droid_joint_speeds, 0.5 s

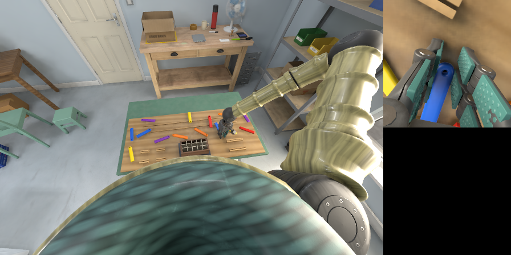R joints 110 52 21 121 -110 -39 66, 522 -361 30, 0 0 -100, -7 100 0, 21. Torso joints 833. Base. Head -15 57. Camera 118 -19 848, 53 -14 -83, -26 -97 0

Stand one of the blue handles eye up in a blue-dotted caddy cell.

[0.20, -0.02, 0.00, 0.06, 0.45, -0.13, -0.26, 1.00, 0.000, 0.000, 0.000, 0.000, 0.00, 0.00]
